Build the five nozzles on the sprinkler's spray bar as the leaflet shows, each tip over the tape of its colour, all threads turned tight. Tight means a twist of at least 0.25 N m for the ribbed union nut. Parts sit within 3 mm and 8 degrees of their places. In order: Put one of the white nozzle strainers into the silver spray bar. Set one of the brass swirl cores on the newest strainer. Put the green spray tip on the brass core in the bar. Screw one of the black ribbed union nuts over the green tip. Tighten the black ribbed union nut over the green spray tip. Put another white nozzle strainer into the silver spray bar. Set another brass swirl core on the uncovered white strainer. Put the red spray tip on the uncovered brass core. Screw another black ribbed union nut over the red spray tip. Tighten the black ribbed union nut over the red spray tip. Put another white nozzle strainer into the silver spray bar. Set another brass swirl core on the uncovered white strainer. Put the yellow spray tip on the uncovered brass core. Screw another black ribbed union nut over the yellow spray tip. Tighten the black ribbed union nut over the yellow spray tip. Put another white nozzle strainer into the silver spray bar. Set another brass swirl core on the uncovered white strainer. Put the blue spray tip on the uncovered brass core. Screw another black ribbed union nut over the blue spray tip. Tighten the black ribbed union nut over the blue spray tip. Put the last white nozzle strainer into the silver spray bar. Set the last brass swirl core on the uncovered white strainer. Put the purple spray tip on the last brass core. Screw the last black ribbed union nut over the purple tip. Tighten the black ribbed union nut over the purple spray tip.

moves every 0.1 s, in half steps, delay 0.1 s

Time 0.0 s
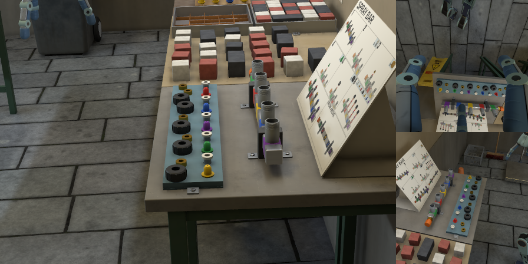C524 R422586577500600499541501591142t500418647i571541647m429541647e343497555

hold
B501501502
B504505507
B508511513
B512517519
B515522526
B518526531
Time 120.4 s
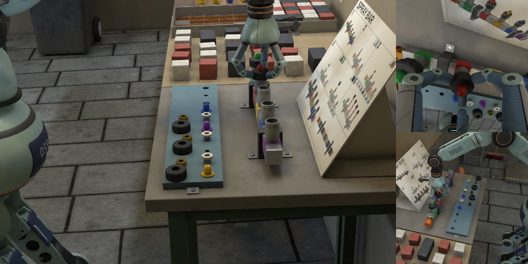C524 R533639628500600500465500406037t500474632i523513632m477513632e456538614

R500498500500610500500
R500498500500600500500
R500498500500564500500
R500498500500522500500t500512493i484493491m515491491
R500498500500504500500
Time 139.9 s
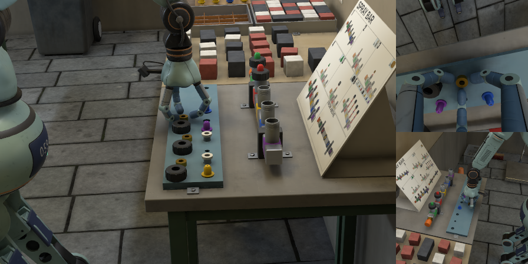C524 R485658614500600500568500574031t500476633i521512633m479511633e441520608

R502510501
hold
R500504500m500501500
hold
hold
Rt500505500i496498500m504498500
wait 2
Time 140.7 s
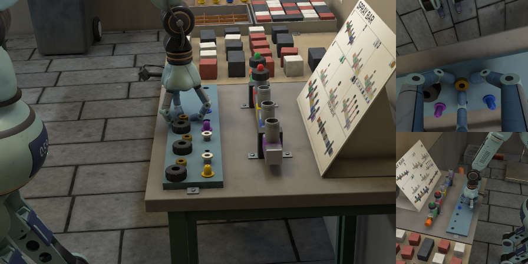C524 R485659614500600500568500574029t500478632i520511632m480511632e442521608

Rt500503501i496498501m504498501
hold
Rt500503501i496498501m504498501
Rt500500499i498499499m502499499
Rt500502497i495497496m505497496
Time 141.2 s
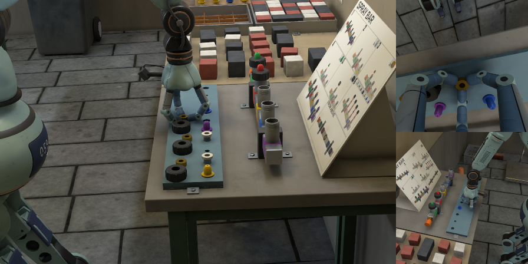C524 R485659614500600500568500574019t500483633i515509633m485509633e442521608

Rt500504496i493496494m507496494
hold
R500492500t500504498i494497496m506497496
R500472500i494497497m506497497
R500448500
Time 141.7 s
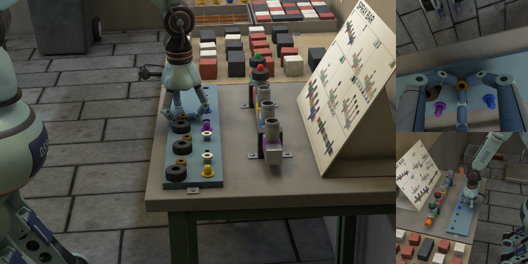C524 R485658614500600500568500574018t500483631i515508631m486508631e442521608

R500424500
R509408498500498500500
R522404496500496500500
R542412492500494500500
R562426489499494502500
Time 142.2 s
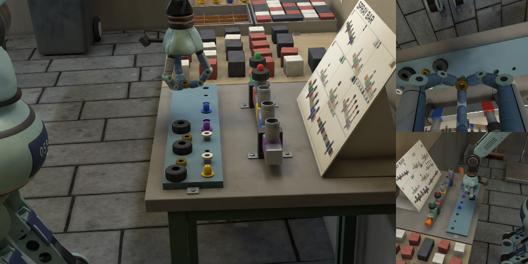C524 R489636613501600500566500575018t500483631i515508631m486508631e429511606

R577446485499494502500
R591464483500494500500
R595480482500494500500
R597492481500494500500
R597500481
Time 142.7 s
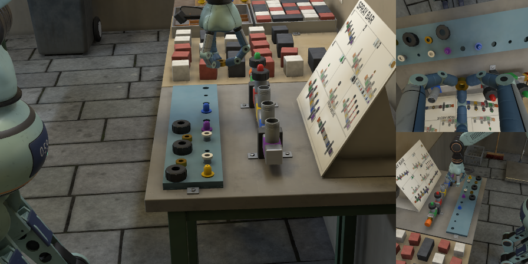C524 R511624609499600500562500579018t500483631i515508631m486508631e436515604

R595504482499496498500
R579506486
R555510489
R531508495
R513504498
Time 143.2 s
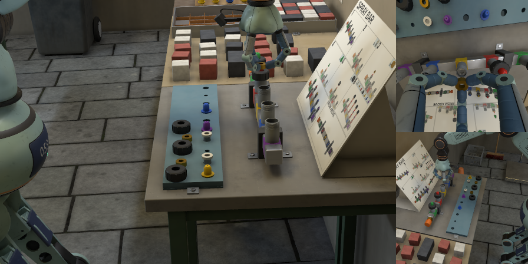C524 R532626605499600500560501580018t500483631i515508631m486508631e451530603

hold
hold
hold
hold
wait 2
R500518500
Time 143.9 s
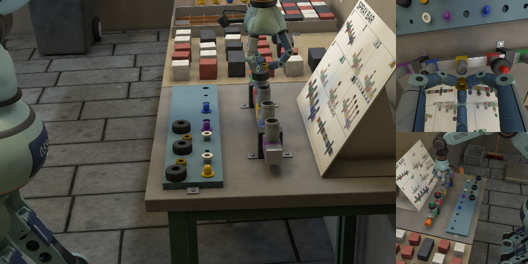C524 R533626605500600499560500580018t500483631i515508631m486508631e452531603

R500534500
R500540500
R500536500
R500530500
R500520500i494496496m506496496
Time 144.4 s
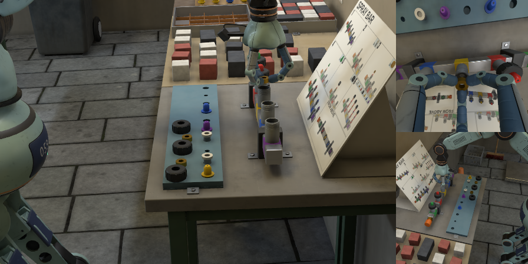C524 R533635605500600500560500580018t500483631i515508631m486508631e454534603

R500514500
R498510499
hold
R500500500
hold
hold
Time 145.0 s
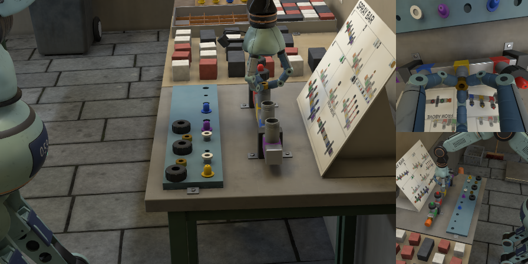C524 R533638605500600500560500580018t500483631i515508631m485508631e455535603

Rt500503499i496497498m504497498
Rt500501499i498499499m502499499
Rt500499500i501501500m499501500
Rt500497500i503502500m497502500
Rt500496500i503502500m497502500
hold
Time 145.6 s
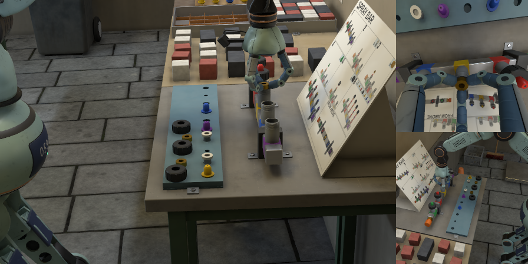C524 R533638605500600500560500580021t500481632i516509632m484509632e455535603

Ri502501500m498501500
Rm498501500
R500498500t500499501i501501501m499501501
R500482500i501501501m499501501
R497464495
R482456470
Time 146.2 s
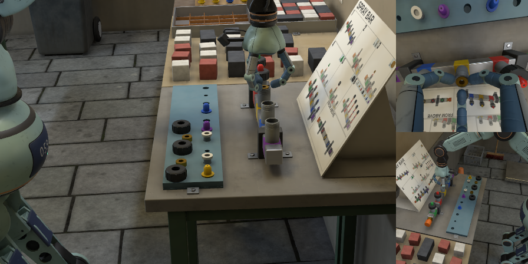C524 R533636605500600500560500580029t500477632i519511632m481511632e455534603

R466460440500498500500
R455472420
R451486412500496500500
R451494410
R451498410499496502500
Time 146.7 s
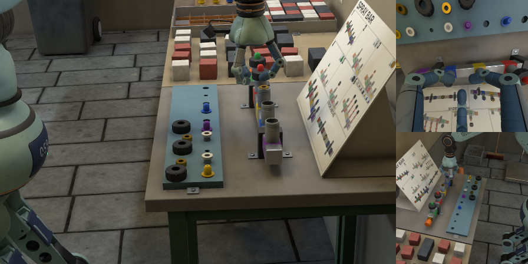C524 R524627588501600500558500581029t500477633i520511632m481511632e446525596

R451504410499494502500
R451508410500494500500
R450514410500494500500
R451520410498494501500
R454530415498496501500
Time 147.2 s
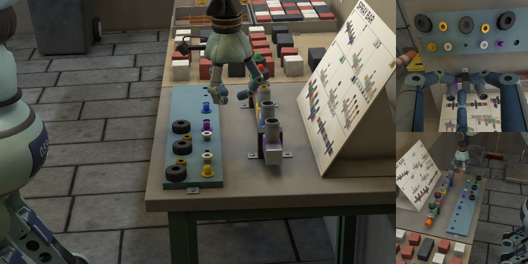C524 R510629564501600501554499584029t500477633i520511632m480511632e439520586

R456542422499496502500
R465558435500496500500
R473568450
R484560470498498499500
R493544489
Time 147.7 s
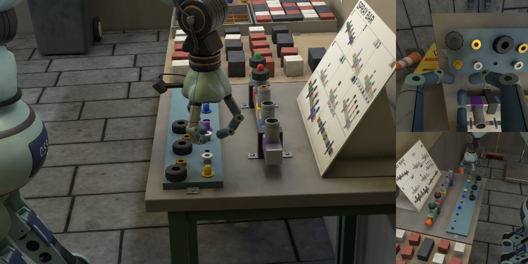C524 R499642545500600501551499586029t500477633i520511632m480511632e440523576

R499524498
hold
hold
hold
hold
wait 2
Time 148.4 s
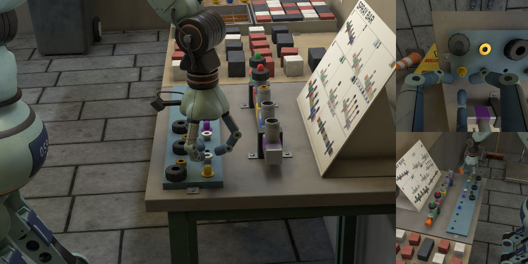C524 R498648543500600500550500586029t500477633i520511632m480511632e442526575

R500514500t500502499i498499499m502499499
R500528500t500504498i495498497m505497497
R500534500t500502499i498499499m502499499
R500532500t500503499i497498498m504498498
R500524500t500498502i502501502m498501502
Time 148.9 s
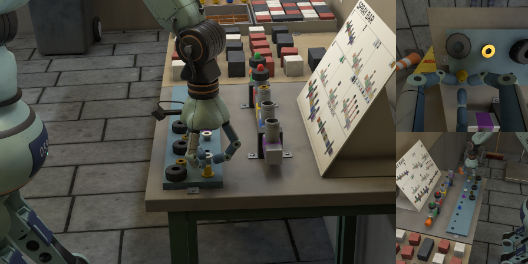C524 R498654543500600500550500586023t500480631i517510631m484509631e444528574

R500520500t500501500i499499500m501499500
R499514502t500499501i501501502m498501502
R500508500
Ri501501501
hold
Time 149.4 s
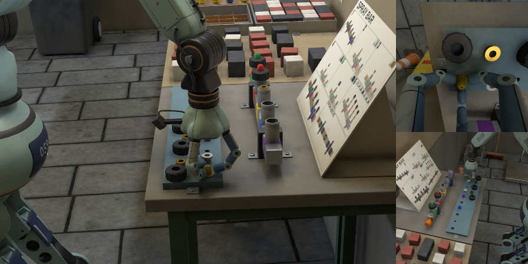C524 R498658543500600500550500586024t500480632i517510632m483510632e446531573

R500500500
hold
Rt500505500i496498500m504498500
hold
Rt500505500i496497500m505498500
Rt500504500i496497500m505498500
Rt500504500i496497500m504498500
Rt500499500i498499500m500499500
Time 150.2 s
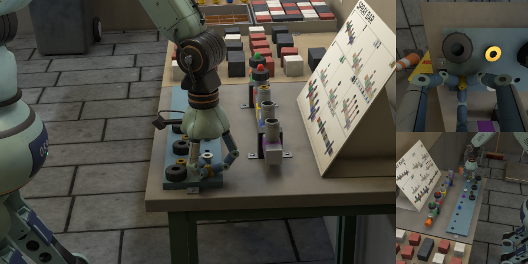C524 R498658543500600500550500586014t500485632i513507633m487508633e446531573

Rt500501498i497499497m503498497
Rt500503497i494497495m506496495
R500498500t500506496i493496494m509495494
R500482500t500505497i493496496m508496495
R500462500
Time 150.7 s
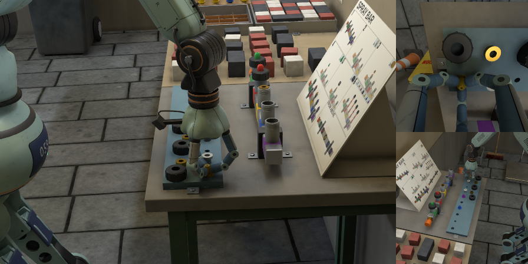C524 R498658543500600500550500586011t500486631i512506631m488506632e446531573

R501438502
R504420507
R511410520499498502500
R517414534499496502500
R526424552502494501500
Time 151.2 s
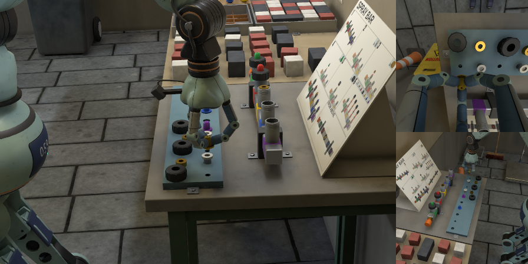C524 R500640545500600500550500587011t500486631i511506632m489506632e440522577

R535438565502494501500
R542454575500492500500
R545468580500492500500
R546480583502492501500
R548488585502492501500
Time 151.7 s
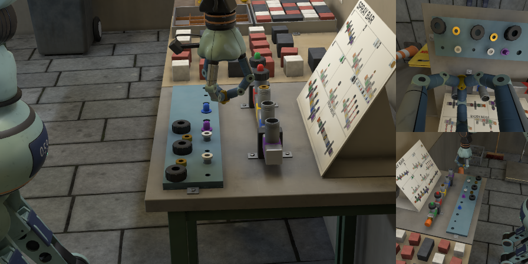C524 R509624563500600499544500590011t500486631i511506632m489506632e437518587

R548494585500492500500
R547498587500492500500
R549500588502492501500
R548502585502492499500
R545504580501494498500
